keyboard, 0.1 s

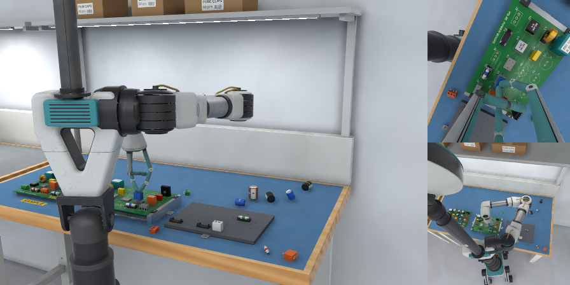R -279 515 1388, 0 100 0, 43 0 90, 32, tips 0 53 154, 6 4 200, -6 3 200. Base. Camera 599, -1 25 97, 100 2 0

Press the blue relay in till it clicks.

> f2 x1
